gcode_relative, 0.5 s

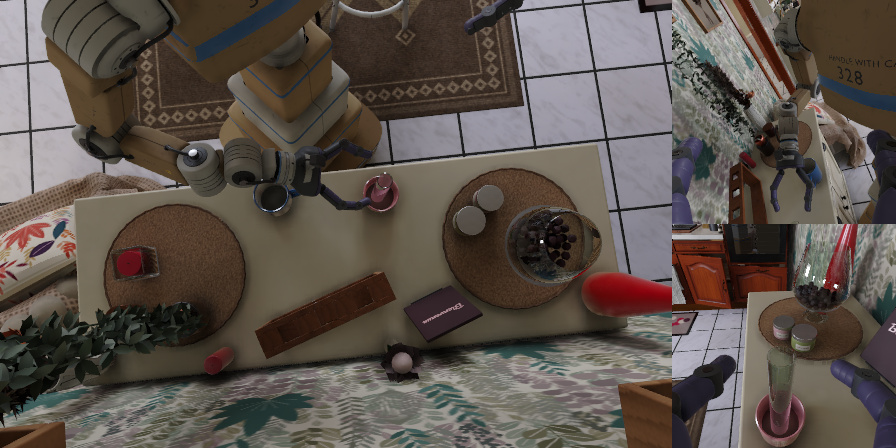R 392 -130 219, 70 60 -38, 64 -76 -1, 75, tips 0 -46 146, 0 45 147. L 351 59 569, -49 -82 -29, -71 57 -41, 126, tips 0 75 146, 0 -74 147. Camera 479 -297 1104, -8 7 -99, 74 68 -1

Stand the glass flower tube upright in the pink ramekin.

T1 G91 G1 X-8.8 Y-7.9 Z22.4 A0.0 B0.0 C0.0 S76.3
T2 G91 G1 X0.2 Y-0.6 Z-0.1
